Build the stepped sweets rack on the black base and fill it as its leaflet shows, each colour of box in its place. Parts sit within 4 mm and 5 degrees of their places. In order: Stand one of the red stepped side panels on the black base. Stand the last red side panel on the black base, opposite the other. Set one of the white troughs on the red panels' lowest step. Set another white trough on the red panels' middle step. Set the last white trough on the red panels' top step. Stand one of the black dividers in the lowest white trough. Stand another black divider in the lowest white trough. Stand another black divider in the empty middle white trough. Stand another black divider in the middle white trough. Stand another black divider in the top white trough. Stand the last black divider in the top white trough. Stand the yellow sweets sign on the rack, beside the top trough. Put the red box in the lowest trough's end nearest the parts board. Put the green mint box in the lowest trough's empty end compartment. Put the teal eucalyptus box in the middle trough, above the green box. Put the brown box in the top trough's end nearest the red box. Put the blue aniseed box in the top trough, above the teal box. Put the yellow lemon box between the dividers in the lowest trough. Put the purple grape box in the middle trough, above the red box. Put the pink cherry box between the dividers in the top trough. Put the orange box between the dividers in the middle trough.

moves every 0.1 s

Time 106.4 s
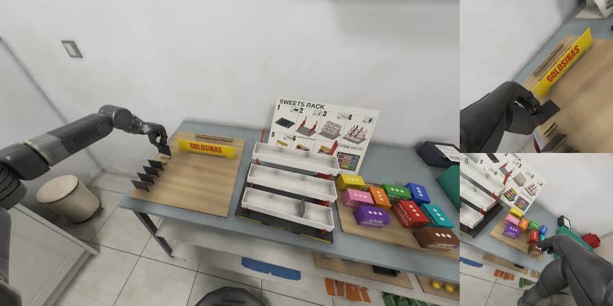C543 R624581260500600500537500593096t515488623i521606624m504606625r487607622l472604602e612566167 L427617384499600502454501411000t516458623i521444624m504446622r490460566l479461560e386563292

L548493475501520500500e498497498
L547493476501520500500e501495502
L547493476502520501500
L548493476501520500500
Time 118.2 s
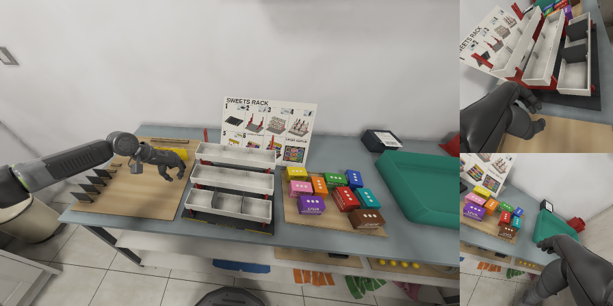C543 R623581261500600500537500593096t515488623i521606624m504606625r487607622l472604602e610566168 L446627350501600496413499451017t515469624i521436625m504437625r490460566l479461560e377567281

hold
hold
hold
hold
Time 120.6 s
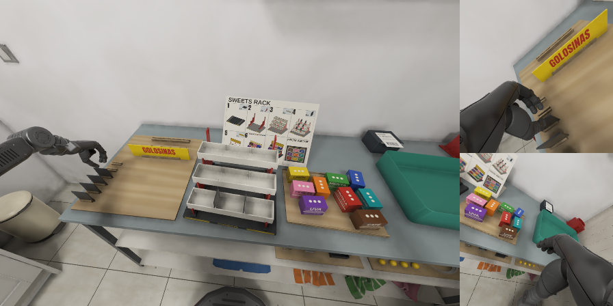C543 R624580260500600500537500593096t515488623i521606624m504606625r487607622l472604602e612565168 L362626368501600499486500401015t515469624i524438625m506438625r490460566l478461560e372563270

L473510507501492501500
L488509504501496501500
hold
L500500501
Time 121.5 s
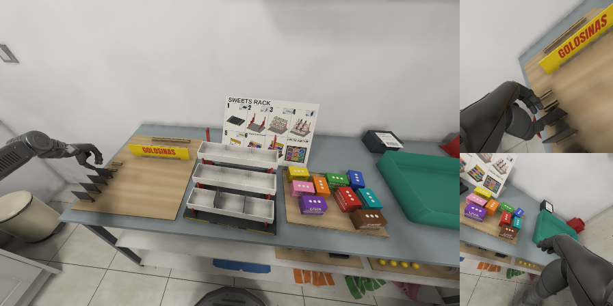C543 R624580260500600500537500593096t515488623i521606624m504606625r487607622l472604602e612565168 L357631368500600500491500400015t515469624i524438625m506438625r490460566l478461560e374566273

L502517501
L501516501
L500513501
L501508501
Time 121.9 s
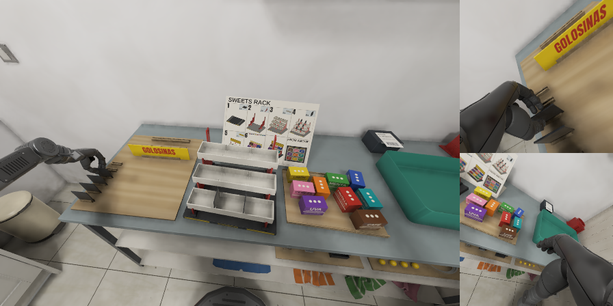C543 R624580260500600500537500593096t515488623i521606624m504606625r487607622l472604602e612565167 L358637368500600500491500400015t515469624i524438625m506438625r490460566l478461560e375569274

L501503501
hold
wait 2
Lt501491499i498507498m499507497
Lt501490499
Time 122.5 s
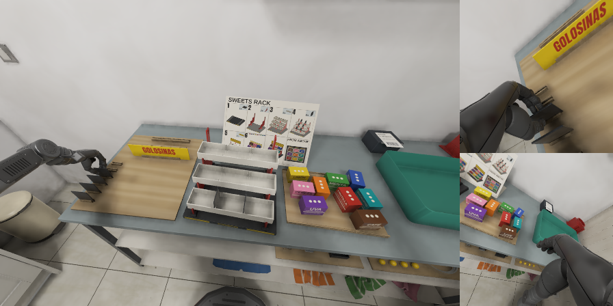C543 R624580260500600500537500593096t515488623i521606624m504606625r487607622l472604602e612565167 L358638368500600500491500400012t515467624i524440625m506440625r490460566l478461560e375569274

Lt501490499i498507498m499507497
Lt501489497i498507497m499507496
Lt502487496i498507497m499507496
Lt502485494i499507497
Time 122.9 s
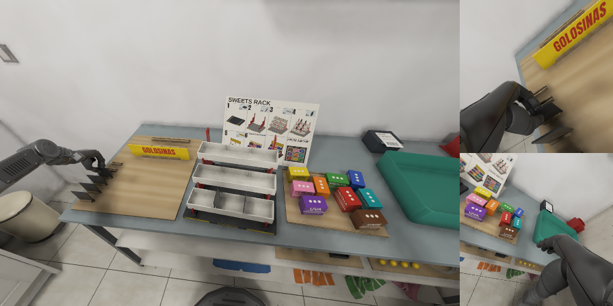C543 R624580260500600500537500593096t515488623i521606624m504606625r487607622l472604602e612565167 L358638368500600500491500400000t516460623i521446623m504446622r490460566l478461560e375569274

Lm500507496
Li500507497
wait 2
L501499501500505500500
L501497501500509500500
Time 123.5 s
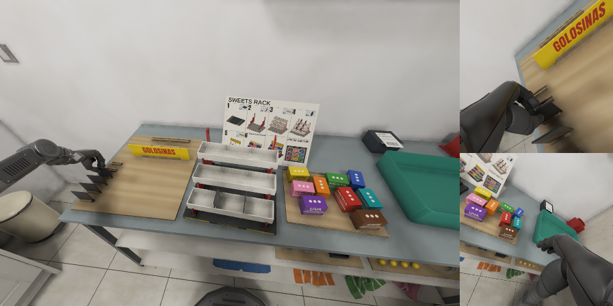C543 R624580260500600500537500593096t515488623i521606624m504606625r487607622l472604602e612565168 L358638368500600500489500401000t516459623i521446623m504446622r490460566l478461560e375570274

L501490501500508500500
L500481501e498490499
L500470501
L500464501
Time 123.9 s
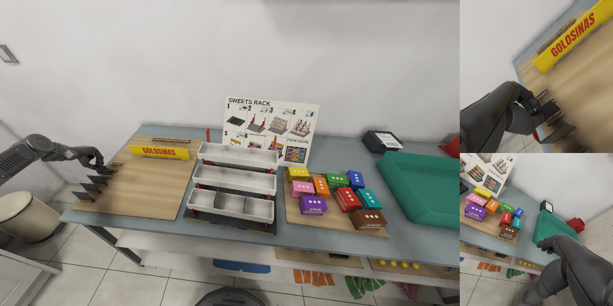C543 R624581260500600500537500593096t515488623i521606624m504606625r487607622l472604602e612566167 L358632368500600500482500402000t516459623i521445623m504447621r490460566l478461560e375567274

L501467501
L501475501
L501486501
L501494501
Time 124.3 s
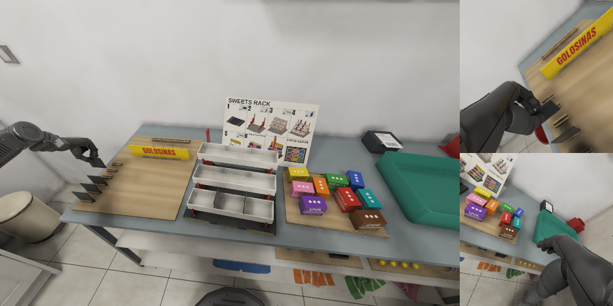C543 R624581261500600500537500593096t515488623i521606624m504606625r487607622l472604602e612566168 L358622369500600500482500402000t517459623i521445623m504447621r490460566l478461560e374564273

hold
hold
L503488500
L508477499500501501500
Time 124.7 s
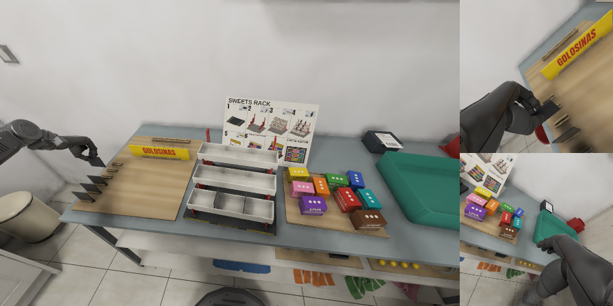C543 R624581261500600500537500593096t515488623i521606624m504606625r487607622l472604602e612566167 L358619368500600500482500402000t517459623i521445623m504447621r490460566l478461560e374563272

L525473496500507501500
L542478493500513501500
L554485491501517501500
L557491490501518501500
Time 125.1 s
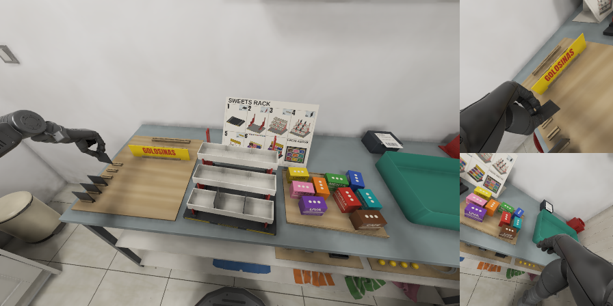C543 R624581261500600500537500593096t515488623i521606624m504606625r487607622l472604602e612566168 L375612365498600501465500406000t517459623i521445623m504447621r490460566l478461560e371560267

L559493489501518501500
L559493489501518500500e498496497
L559493489501518500500e499495498
L558493489501519501500
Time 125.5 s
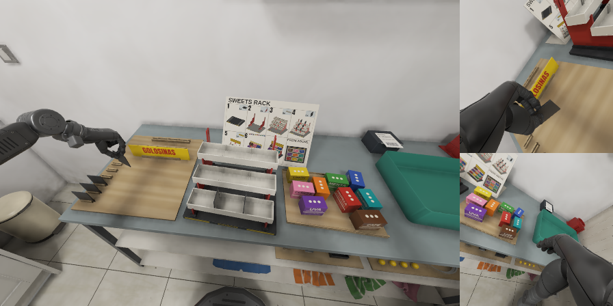C543 R624581261500600500537500593096t515488623i521606624m504606625r487607622l472604602e612565168 L398609361497600504443501418000t517459623i521445623m504447621r490460566l478461560e370559265

L558493489501519501500
L558494489500518501500
L559494489500518500500
L560493489501518501500
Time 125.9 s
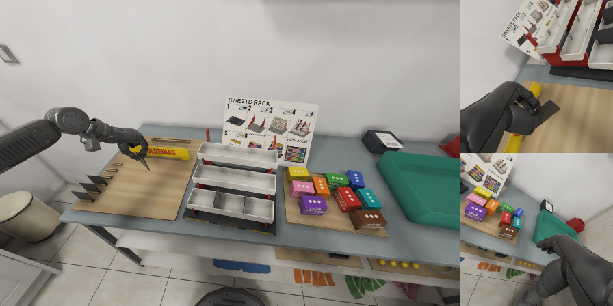C543 R624581261500600500537500593096t515488623i521606624m504606625r487607622l472604602e612565168 L420606357497600505424501434000t517459623i521445623m504447621r490460566l478461560e371559269

L559493489501519501500
L559493489501519501500e512500523
L558493489501518500500e513500523
L558493489501518501500e515499525
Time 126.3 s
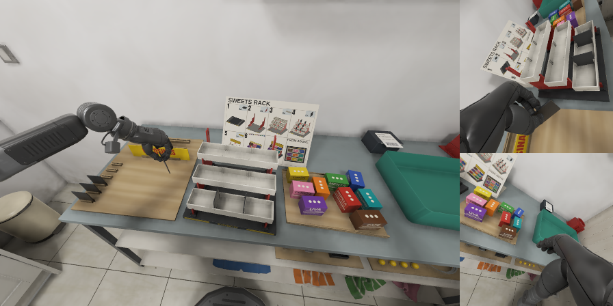C543 R624581261500600500537500593096t515488623i521606624m504606625r487607622l472604602e612566168 L443604352497600508411501455000t517459623i521445623m504447621r490460566l478461560e376560277

L558493489501518501500
L557494489501518501500
L558493489501518500500
L558493489501519501500
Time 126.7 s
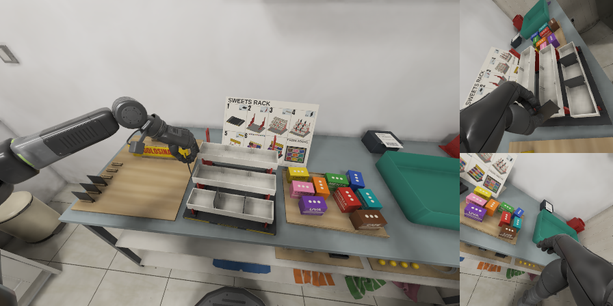C543 R624581260500600500537500593096t515488623i521606624m504606625r487607622l472604602e612566167 L467601348498599511402500479000t517459623i521445623m504447621r490460566l478461560e384561289

L557493489501518501500e533499533
L557493489501518501500e535496532
L557493489501518500500e539496531
L558493489501519501500e543498530
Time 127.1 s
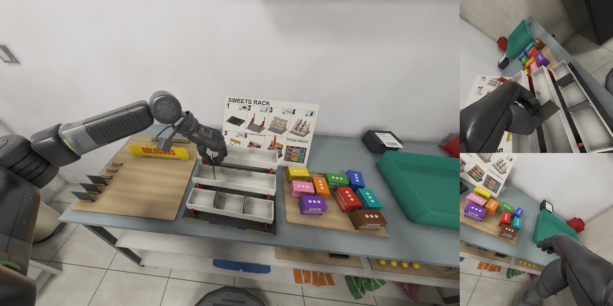C543 R624581260500600500537500593096t515488623i521606624m504606625r487607622l472604602e612566167 L489598344499599512400498504000t517459623i521445623m504447621r490460566l478461560e397560302

L557493489501518501500e546497528
L556495490501518501500e550498526
L551502497501515500500e547501521
L542511504501511500500
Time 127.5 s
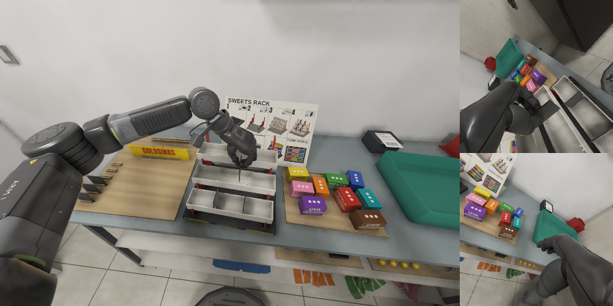C543 R624581260500600500537500593096t515488623i521606624m504606625r487607622l472604602e611566167 L511598341500599514404496526000t517459623i521445623m504447621r490460566l478461560e416559313

L526519510501506500500
L512520513
L502513510
L499505505500500499500
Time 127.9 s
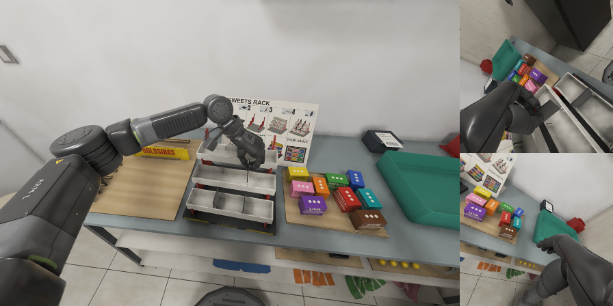C543 R624581260500600500537500593096t515488623i521606624m504606625r487607622l472604602e611565167 L516604345500599514405496530000t517459623i521445623m504447621r490460566l478461560e424562315

hold
hold
hold
hold
hold
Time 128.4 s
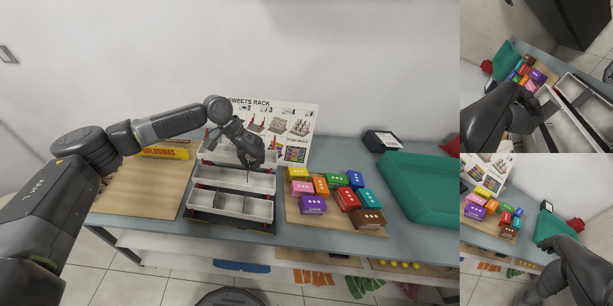C543 R624581260500600500537500593096t515488623i521606624m504606625r487607622l472604602e611566167 L516604345501599514405496530000t517459623i521445623m504447621r490460566l478461560e424563315

L498499501
hold
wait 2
L499501500500500501500
L499503500
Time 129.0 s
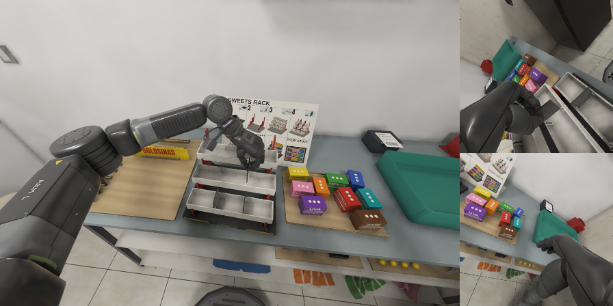C543 R624581260500600500537500593096t515488623i521606624m504606625r487607622l472604602e611566167 L516604345501599514405496530000t517459623i521445623m504447621r490460566l478461560e424563315

L500504501500501501500
L500504501
L499504501499500501500
L499505501
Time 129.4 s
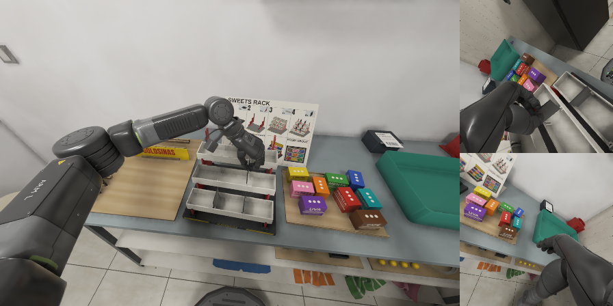C543 R624581260500600500537500593096t515488623i521606624m504606625r487607622l472604602e611566167 L516606345499599514405495531000t517459623i521445623m504447621r490460566l478461560e425563315

L500504500
L500502499
L498501499
L496502500
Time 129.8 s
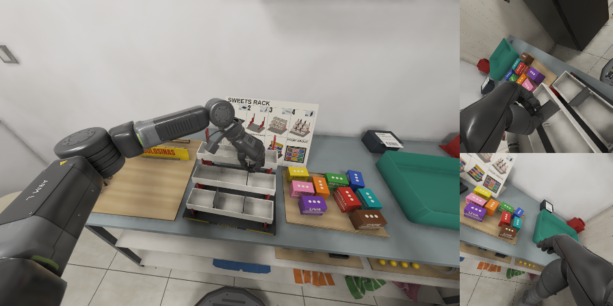C543 R624581260500600500537500593096t515488623i521606624m504606625r487607622l472604602e611566167 L516607344499599514405495530000t517459623i521445623m504447621r490460566l478461560e425564315

L497503502496500501500
L500504504491500501500
L502504505490500501500
L502504505491500501500
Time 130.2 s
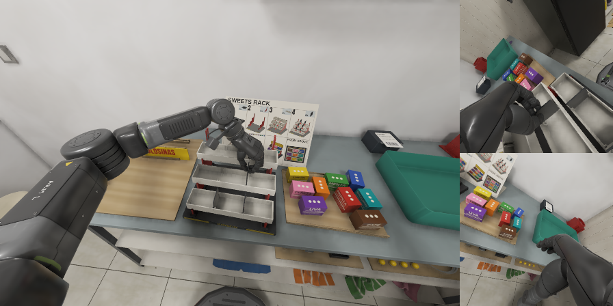C543 R624581260500600500537500593096t515488623i521606624m504606625r487607622l472604602e611566167 L516609345498600505405496531000t517459623i521445623m504447621r490460566l478461560e428565316

L500503505492500502500
L499505505493500502500
L499507505496500501500
L500510503
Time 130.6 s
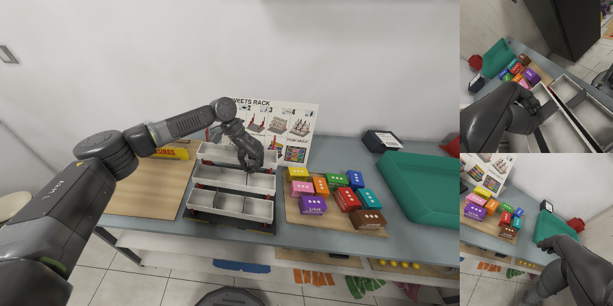C543 R624581260500600500537500593096t515488623i521606624m504606625r487607622l472604602e611566167 L516611346496600496405497531000t517459623i521445623m504447621r490460566l478461560e432567316

L500511502
L499512501500500500500
L499508501
hold
